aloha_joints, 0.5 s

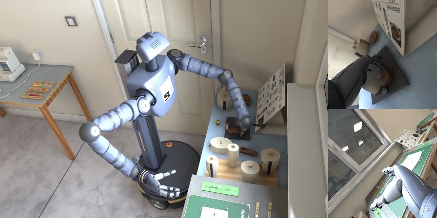R joints 25 115 -87 124 99 64 69, 381 -481 309, 83 55 -9, 56 -82 12, 96, tips 15 -12 123, 21 106 124, 4 106 125, -13 107 122, -28 104 102. L joints 72 12 -106 60 77 -102 152, 518 168 27, -19 -3 -98, 23 -97 -1, 54, tips 15 -12 125, 23 -81 125, 6 -81 126, -10 -40 65, -22 -40 58. Torso joints 615. Base. Camera 831 -1106 1477, -42 61 -68, 88 44 -15
[1.251, 0.210, -1.858, 1.042, 1.342, -1.786, 2.656, 0.56, 0.015, -0.012, 0.125, 0.023, -0.081, 0.125, 0.006, -0.081, 0.126, -0.010, -0.040, 0.065, -0.022, -0.040, 0.058, 0.430, 2.002, -1.527, 2.158, 1.729, 1.118, 1.213, 1.00, 0.015, -0.012, 0.123, 0.021, 0.106, 0.124, 0.004, 0.106, 0.125, -0.013, 0.107, 0.122, -0.028, 0.104, 0.102, 0.615, 0.000, 0.000, 0.000]

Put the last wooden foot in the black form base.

[1.309, 0.226, -1.860, 1.084, 1.381, -1.821, 2.660, 0.56, 0.015, -0.012, 0.125, 0.024, -0.082, 0.125, 0.006, -0.082, 0.125, -0.010, -0.040, 0.066, -0.021, -0.039, 0.060, 0.430, 2.003, -1.527, 2.158, 1.728, 1.118, 1.214, 1.00, 0.015, -0.012, 0.123, 0.021, 0.106, 0.124, 0.004, 0.106, 0.125, -0.013, 0.107, 0.122, -0.028, 0.104, 0.102, 0.615, 0.000, 0.000, 0.000]
